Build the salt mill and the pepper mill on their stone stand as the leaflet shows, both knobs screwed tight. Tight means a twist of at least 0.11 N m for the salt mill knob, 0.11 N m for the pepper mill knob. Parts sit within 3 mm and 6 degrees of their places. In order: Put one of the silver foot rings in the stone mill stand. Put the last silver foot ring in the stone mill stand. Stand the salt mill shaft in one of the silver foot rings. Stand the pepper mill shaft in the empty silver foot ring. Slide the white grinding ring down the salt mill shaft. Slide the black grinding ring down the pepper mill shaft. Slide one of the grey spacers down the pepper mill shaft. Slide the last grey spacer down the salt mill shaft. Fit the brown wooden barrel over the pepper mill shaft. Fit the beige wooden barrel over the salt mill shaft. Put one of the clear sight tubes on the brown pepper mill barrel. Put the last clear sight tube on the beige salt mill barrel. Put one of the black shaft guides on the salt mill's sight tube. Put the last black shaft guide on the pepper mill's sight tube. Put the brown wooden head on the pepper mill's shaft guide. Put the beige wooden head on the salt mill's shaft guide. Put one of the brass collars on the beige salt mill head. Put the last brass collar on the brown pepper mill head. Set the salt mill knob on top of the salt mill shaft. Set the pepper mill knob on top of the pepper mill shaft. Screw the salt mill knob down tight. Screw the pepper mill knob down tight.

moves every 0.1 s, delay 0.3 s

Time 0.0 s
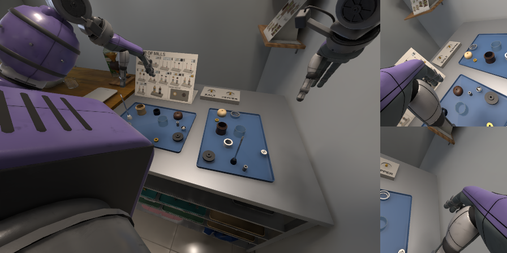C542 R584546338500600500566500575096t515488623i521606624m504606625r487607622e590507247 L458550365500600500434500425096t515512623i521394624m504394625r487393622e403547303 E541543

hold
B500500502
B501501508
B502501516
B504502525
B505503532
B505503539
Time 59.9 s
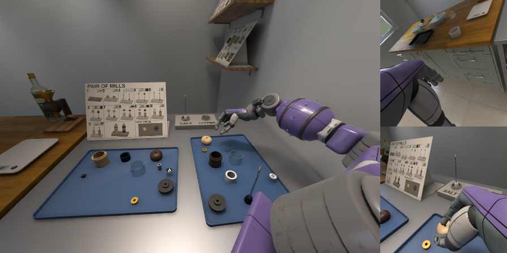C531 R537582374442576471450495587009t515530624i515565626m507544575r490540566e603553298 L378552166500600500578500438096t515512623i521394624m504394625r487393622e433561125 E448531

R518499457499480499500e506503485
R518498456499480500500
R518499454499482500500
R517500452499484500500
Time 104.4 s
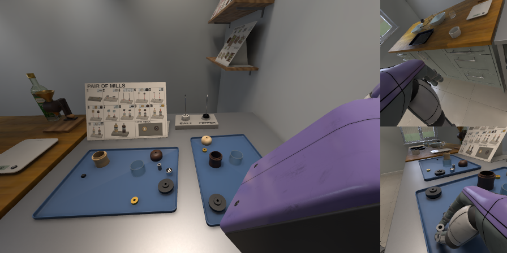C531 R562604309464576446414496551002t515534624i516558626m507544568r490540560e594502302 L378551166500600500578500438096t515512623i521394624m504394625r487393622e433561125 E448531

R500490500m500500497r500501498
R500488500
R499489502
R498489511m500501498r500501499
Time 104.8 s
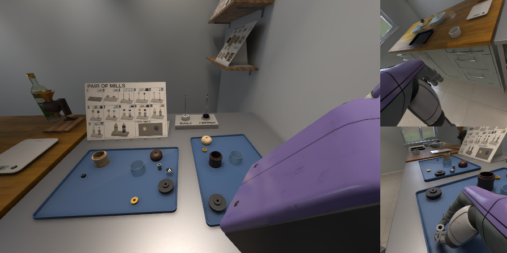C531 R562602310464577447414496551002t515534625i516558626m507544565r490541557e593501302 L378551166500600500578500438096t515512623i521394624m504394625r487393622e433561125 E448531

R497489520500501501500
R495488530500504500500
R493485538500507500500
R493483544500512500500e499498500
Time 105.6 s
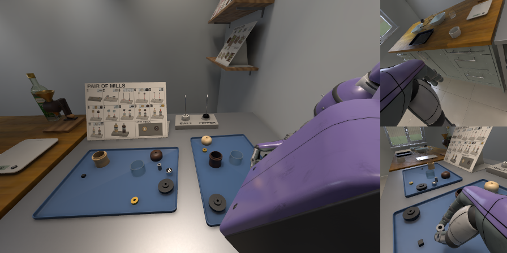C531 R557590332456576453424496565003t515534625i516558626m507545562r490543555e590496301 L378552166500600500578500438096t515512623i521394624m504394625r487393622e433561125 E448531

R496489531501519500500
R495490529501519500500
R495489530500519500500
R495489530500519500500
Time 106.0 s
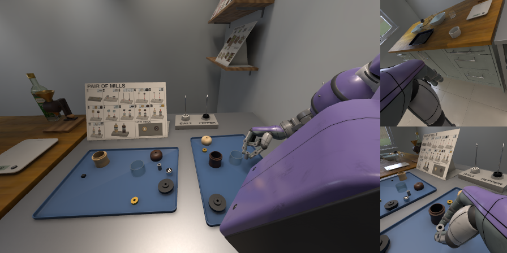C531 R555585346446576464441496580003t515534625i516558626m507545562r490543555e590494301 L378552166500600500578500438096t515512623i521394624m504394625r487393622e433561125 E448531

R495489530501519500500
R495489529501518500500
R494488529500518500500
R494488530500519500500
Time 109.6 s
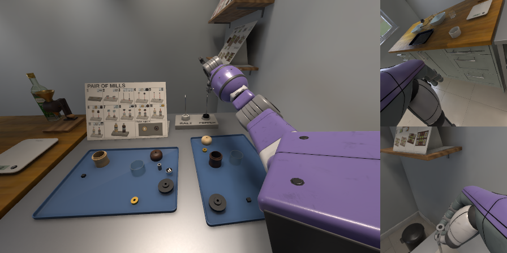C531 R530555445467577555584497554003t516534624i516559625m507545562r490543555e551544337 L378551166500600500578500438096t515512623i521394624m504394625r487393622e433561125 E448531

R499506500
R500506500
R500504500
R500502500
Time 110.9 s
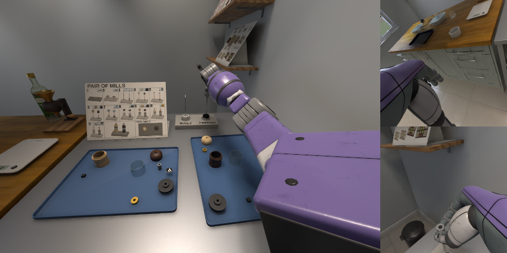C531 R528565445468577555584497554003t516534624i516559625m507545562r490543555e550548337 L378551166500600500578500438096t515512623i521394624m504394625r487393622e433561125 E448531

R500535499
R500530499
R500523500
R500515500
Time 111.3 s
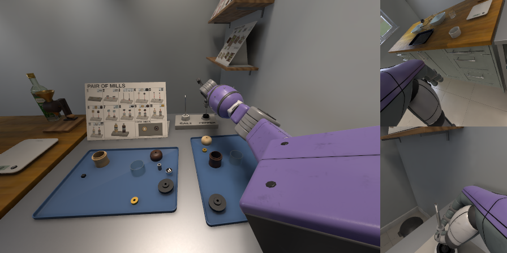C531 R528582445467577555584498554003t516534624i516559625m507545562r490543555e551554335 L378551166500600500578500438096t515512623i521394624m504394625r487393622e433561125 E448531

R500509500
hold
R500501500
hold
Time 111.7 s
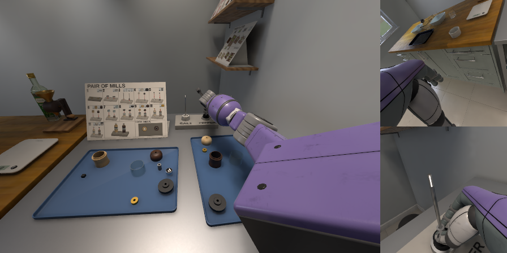C531 R528591445467577555584498554003t516534624i516559625m507545562r490543555e550557335 L378551166500600500578500438096t515512623i521394624m504394625r487393622e433561125 E448531

hold
Rt500505499i500496499
R500500500500499500500t500501500i500499500
Rt500499500i500501500
Rt500498500i500502500
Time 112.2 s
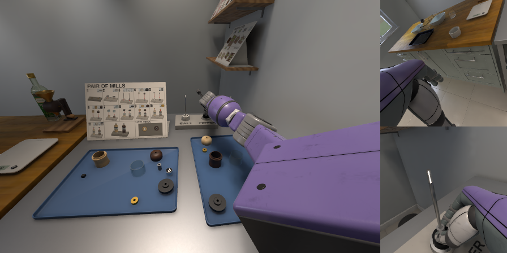C531 R528592445467577555584498554003t516534624i516559625m507545562r490543555e550557335 L378551166500600500578500438096t515512623i521394624m504394625r487393622e433561125 E448531

Rt500498500i500502500
R500499499t500497500i500503500
R502496497t500493500i500508500m500499504r500498504
R504491494r500499505
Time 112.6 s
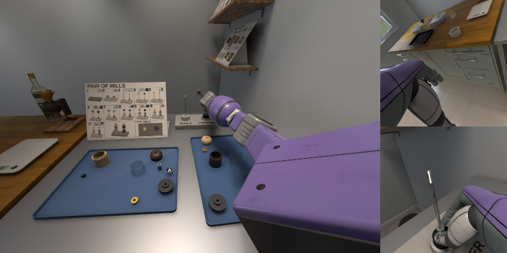C531 R528592445466577554584498555006t515532625i516561626m507545562r490543555e550557334 L378551166500600500578500438096t515512623i521394624m504394625r487393622e433561125 E448531

R507484489i499505500m500499508r500500506
R508479483r500499506
R504479474500498500500m500500506r500499505
R496485467499495500500m499500504r500498504e541476489
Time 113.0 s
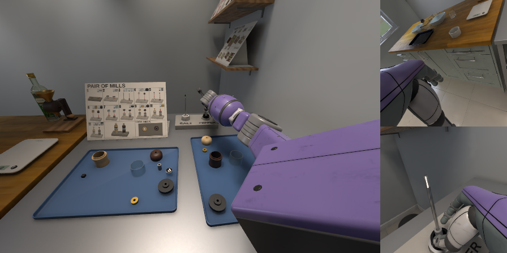C531 R529589443467577555584498555015t515526625i516568626m507544566r490542559e553557334 L378551166500600500578500438096t515512623i521394624m504394625r487393622e433561125 E448531

R487491460499491500500
R481497456499487500500m500500502
R479502457499483500500
R479504460499481500500
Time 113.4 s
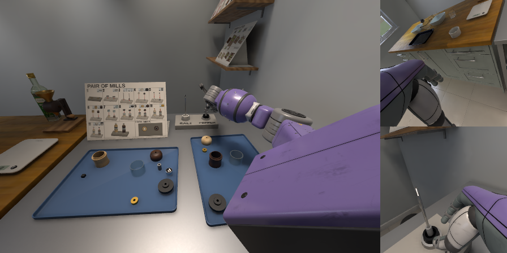C531 R529581431464577553581497558016t515525625i515569626m506543573r490540565e568550330 L378551166500600500578500438096t515512623i521394624m504394625r487393622e433561125 E448531

R481503464499480500500
R482503465499480500500
R482503466500481500500
R482503466500481500500
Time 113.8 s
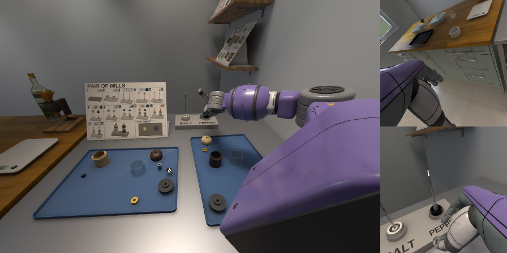C531 R519582411452577542562497578016t515525625i515569626m507543574r490540566e582529324 L378551166500600500578500438096t515512623i521394624m504394625r487393622e433561125 E448531

R482503466499480500500
R481502466499480500500
R482502467500481501500
R482502467500481501500
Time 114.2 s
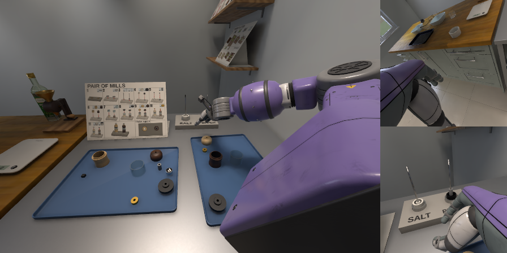C531 R512583398443577529541496591016t515525625i515569626m507543574r490540566e584520320 L378551166500600500578500438096t515512623i521394624m504394625r487393622e433561125 E448531

R481503467500481500500
R481503467500481500500
R481503467500481500500
R481502467500481500500
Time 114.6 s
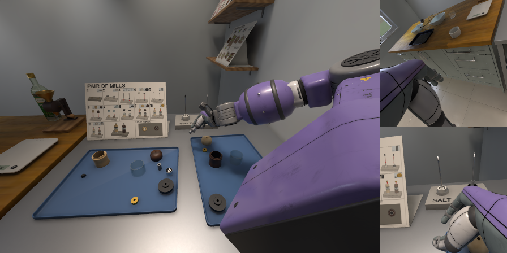C531 R503584381437577510510496599016t515525625i515569626m507543574r490540566e587514316 L378551166500600500578500438096t515512623i521394624m504394625r487393622e433561125 E448531

R478503463500481500500
R477505462500483501500
R476509465500486501500
R475512470500490500500
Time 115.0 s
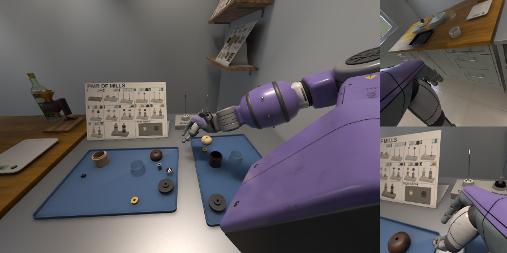C531 R494585365437577492482495598016t515525625i515569626m507543574r490540566e587514316 L378551166500600500578500438096t515512623i521394624m504394625r487393622e433561125 E448531

R479514479500494500500
R483515486499497500500
R488511493
R493508497500499500500
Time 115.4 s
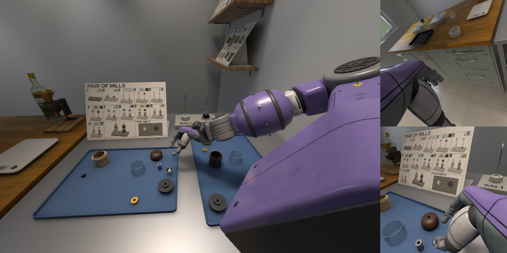C531 R485589353438577483468495594016t515525625i515569626m507543574r490540566e586518318 L378551166500600500578500438096t515512623i521394624m504394625r487393622e433561125 E448531

hold
hold
R500500500
hold
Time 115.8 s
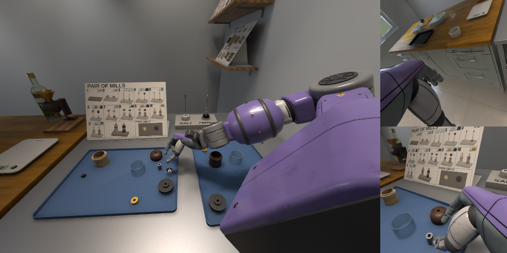C531 R480594350439577481465495594016t515525625i515569626m507543574r490540566e584525322 L378551166500600500578500438096t515512623i521394624m504394625r487393622e433561125 E448531

hold
R497503499
R494508498
R490513498500501500500
R487517497
R487516497500501501500
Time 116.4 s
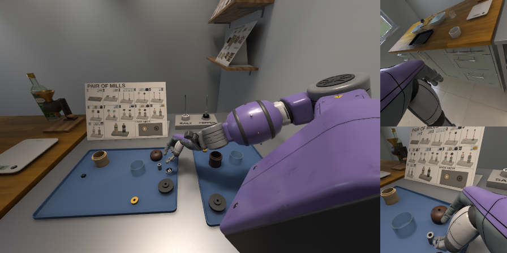C531 R479595349439577481465496594016t515525625i515569626m507543574r490540566e584528323 L378551166500600500578500438096t515512623i521394624m504394625r487393622e433561125 E448531

R489513497
R492509497
R495506498
hold
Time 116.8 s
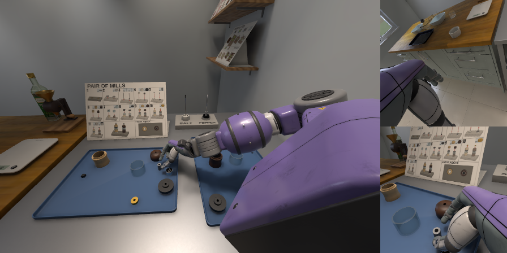C531 R474602348438576481466495594016t515525625i515569626m507543574r490540566e581538325 L378551166500600500578500438096t515512623i521394624m504394625r487393622e433561125 E448531

hold
hold
Rt500506500i501493500
Rt500512500i501488500
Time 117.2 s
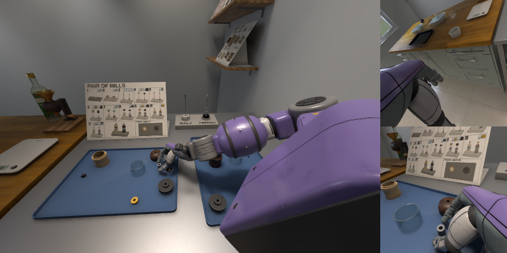C531 R473603348438576482467495594016t515525625i515569626m507543574r490540566e580540326 L378551166500600500578500438096t515512623i521394624m504394625r487393622e433561125 E448531

Rt500505499i500495499
Rt500501500i500497500
Rt500501499i500497499
Rt500506499i501493499m500500499r500500499
Rt501510498i502489497m500500497r500500497
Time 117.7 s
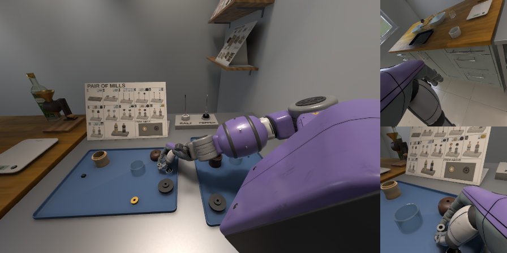C531 R473603348438576482467495594005t515532624i516560625m507543574r490540566e580540326 L378551166500600500578500438096t515512623i521394624m504394625r487393622e433561125 E448531

hold
Rm500500497r500500497
Rm500500497r500500497
Rt501509497m500500497
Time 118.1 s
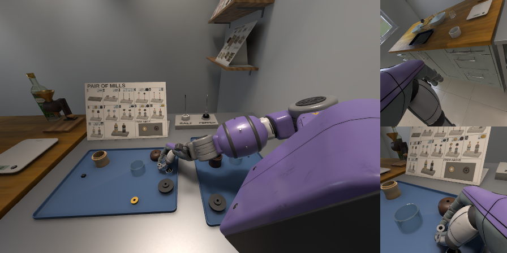C531 R473603348438576482467495594002t515533624i516558625m507544572r490540564e580540326 L378551166500600500578500438096t515512623i521394624m504394625r487393622e433561125 E448531

Rm500500497r500501497
hold
Rm500500497r500501497
R500497500
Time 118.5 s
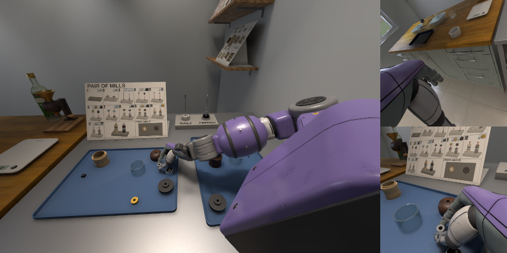C531 R473603348438576482467495594002t515533624i516558625m507544569r490540561e580540326 L378551166500600500578500438096t515512623i521394624m504394625r487393622e433561125 E448531

R500493500
R500489500m500500497r500501498
R500488501
R502488506
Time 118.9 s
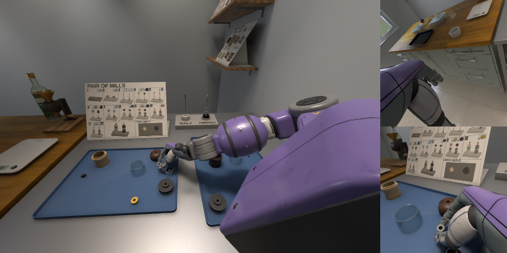C531 R473602348438576482467495594002t515533624i516558625m507544566r490541558e580540326 L378551166500600500578500438096t515512623i521394624m504394625r487393622e433561125 E448531

R505487514m500501499r500501499
R509485524500502500500
R512482533500505500500
R515479540500508500500
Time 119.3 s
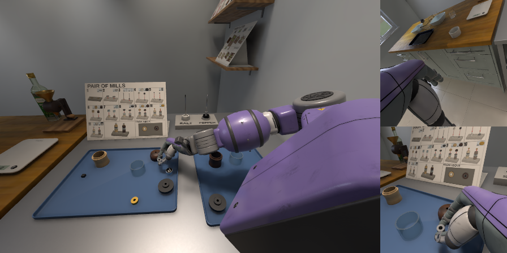C531 R474597350438576482467495594002t515533624i516558625m507544563r490542556e581535325 L378551166500600500578500438096t515512623i521394624m504394625r487393622e433561125 E448531

R516477544500512500500
R517478544500515500500
R517478544500517500500
R516478543500518500500
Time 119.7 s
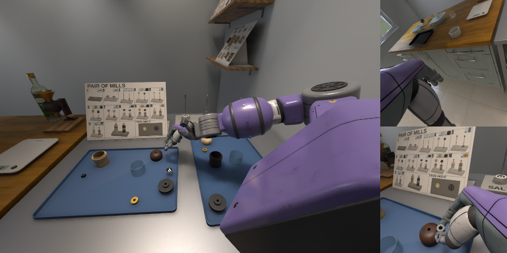C531 R479588367436576489478496597003t515533624i516558625m507545563r490543555e583529323 L378551166500600500578500438096t515512623i521394624m504394625r487393622e433561125 E448531

R515478543501519499500
R515478543501519499500
R516478543500519500500
R516477545501519500500
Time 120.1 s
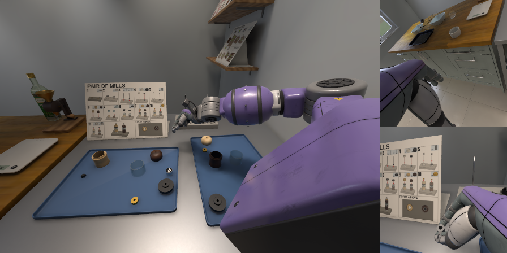C531 R487578387436576506504496600003t515534624i516558625m507545563r490543555e582530324 L378551166500600500578500438096t515512623i521394624m504394625r487393622e433561125 E448531

R515478543501518500500
R515477544501519500500
R516477545501520500500
R515478545500518500500t502508498
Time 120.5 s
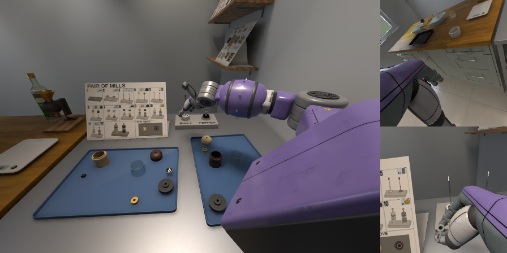C531 R493569406439576523530496595003t515534624i516558625m507545563r490543555e577540327 L378551166500600500578500438096t515512623i521394624m504394625r487393622e433561125 E448531

R514479544500516499500
R513480542501513499500
R510482539502510499500
R505487534502506500500
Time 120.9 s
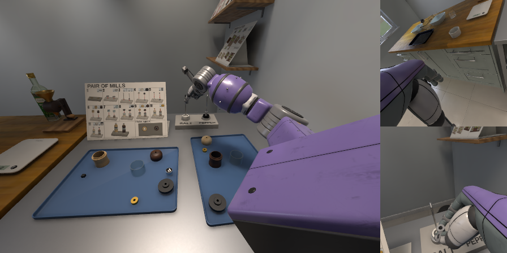C531 R501559425447576537554497584003t516533624i516558625m507545563r490543555e561550334 L378551166500600500578500438096t515512623i521394624m504394625r487393622e433561125 E448531

R500493528501504500500
R496499519
R493502510502501499500
R495502504
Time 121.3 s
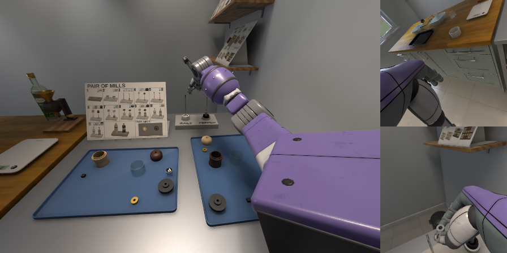C531 R503554439450576541561497579003t516533624i516558625m507545563r490543555e548548337 L378551166500600500578500438096t515512623i521394624m504394625r487393622e433561125 E448531

hold
R500500501
hold
hold
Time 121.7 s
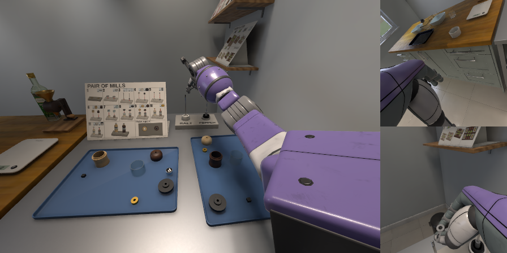C531 R502555443451576543562496578003t516533624i516558625m507545563r490543555e540545338 L378551166500600500578500438096t515512623i521394624m504394625r487393622e433561125 E448531

hold
R496500501499500500500
R492500502498500500500
R488501502497500500500
R488502502
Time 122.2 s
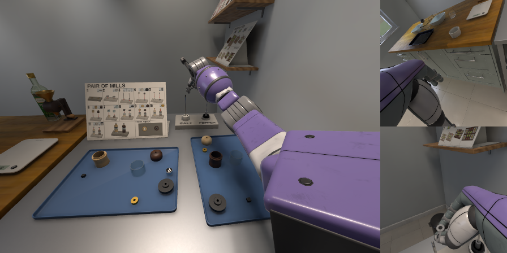C531 R501555443452576543562495578003t516533624i516558625m507545563r490543555e540545338 L378551166500600500578500438096t515512623i521394624m504394625r487393622e433561125 E448531

R491502501499500500500
R496503501
R498505501
R500506500
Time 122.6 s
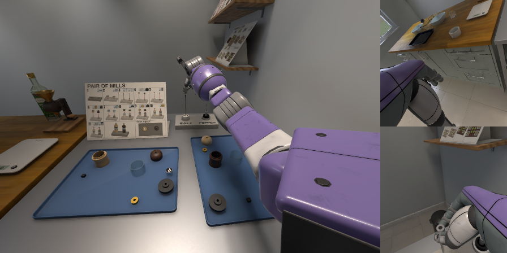C531 R497555444452578540562498578003t516533624i516558625m507545563r490543555e533542338 L378551166500600500578500438096t515512623i521394624m504394625r487393622e433561125 E448531

R500505500
R501504500
hold
hold
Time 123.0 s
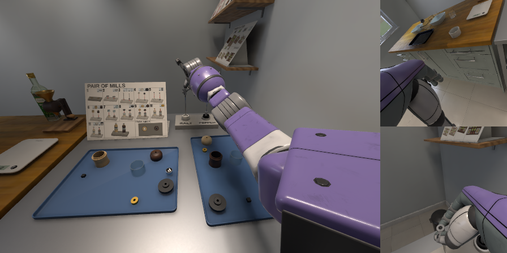C531 R496558444452578540562498578003t516533624i516558625m507545563r490543555e533543338 L378551166500600500578500438096t515512623i521394624m504394625r487393622e433561125 E448531

hold
R499505500
R499512500
R500522500499500501500
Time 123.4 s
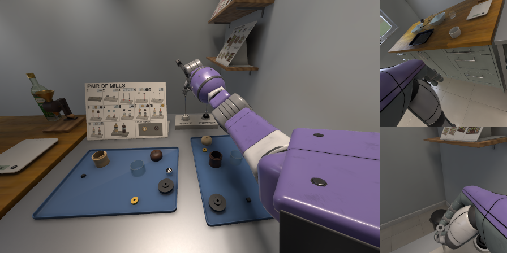C531 R496558444452578540562498578003t516533624i516558625m507545563r490543555e533544338 L378551166500600500578500438096t515512623i521394624m504394625r487393622e433561125 E448531

R501531500
R500538500
R500540500
R500540500
